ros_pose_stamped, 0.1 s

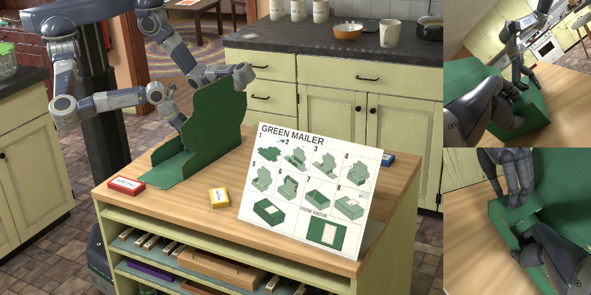R 493 -37 20, -28 8 -96, 85 48 -21, 0, tips 18 41 123, 20 55 124, 3 49 123, -11 45 119, -27 53 109. L 524 66 72, 8 -51 -86, -10 85 -52, 34, tips 7 -15 124, 21 -63 125, 4 -65 125, -12 -61 122, -28 -63 110. Base. Camera 1815 -1149 885, -64 62 -46, 73 68 -9
right_pose: {position: {x: 0.4926, y: -0.0367, z: 0.0200}, orientation: {x: -0.507, y: -0.850, z: 0.039, w: 0.139}}
right_gripper: {position: 0.0000}
right_thumb: {thumb_x: 0.0181, thumb_y: 0.0412, thumb_z: 0.1232}
right_index: {index_x: 0.0203, index_y: 0.0551, index_z: 0.1245}
right_middle: {middle_x: 0.0035, middle_y: 0.0492, middle_z: 0.1226}
right_ring: {ring_x: -0.0112, ring_y: 0.0452, ring_z: 0.1189}
right_little: {little_x: -0.0274, little_y: 0.0525, little_z: 0.1093}
left_pose: {position: {x: 0.5240, y: 0.0663, z: 0.0720}, orientation: {x: -0.058, y: 0.962, z: -0.266, w: 0.025}}
left_gripper: {position: 0.0342}
left_thumb: {thumb_x: 0.0070, thumb_y: -0.0149, thumb_z: 0.1238}
left_index: {index_x: 0.0207, index_y: -0.0632, index_z: 0.1249}
left_middle: {middle_x: 0.0039, middle_y: -0.0651, middle_z: 0.1248}
left_ring: {ring_x: -0.0125, ring_y: -0.0609, ring_z: 0.1218}
left_little: {little_x: -0.0279, little_y: -0.0627, little_z: 0.1095}
base: {forward: 0.0000, left: 0.0000, turn_left: 0.000}

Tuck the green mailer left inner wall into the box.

right_pose: {position: {x: 0.4870, y: -0.0302, z: 0.0126}, orientation: {x: -0.499, y: -0.853, z: 0.044, w: 0.146}}
right_thumb: {thumb_x: 0.0221, thumb_y: 0.0819, thumb_z: 0.0972}
right_index: {index_x: 0.0193, index_y: 0.0321, index_z: 0.1131}
right_middle: {middle_x: 0.0046, middle_y: 0.0426, middle_z: 0.1187}
right_ring: {ring_x: -0.0112, ring_y: 0.0449, ring_z: 0.1192}
right_little: {little_x: -0.0273, little_y: 0.0526, little_z: 0.1093}
left_pose: {position: {x: 0.5216, y: 0.0583, z: 0.0625}, orientation: {x: -0.051, y: 0.969, z: -0.243, w: 0.011}}
left_gripper: {position: 0.0224}
left_thumb: {thumb_x: 0.0153, thumb_y: -0.0227, thumb_z: 0.1236}
left_index: {index_x: 0.0207, index_y: -0.0652, index_z: 0.1249}
left_middle: {middle_x: 0.0040, middle_y: -0.0652, middle_z: 0.1254}
left_ring: {ring_x: -0.0125, ring_y: -0.0607, ring_z: 0.1218}
left_little: {little_x: -0.0280, little_y: -0.0626, little_z: 0.1095}
base: {forward: -0.0001, left: 0.0001, turn_left: 0.000}
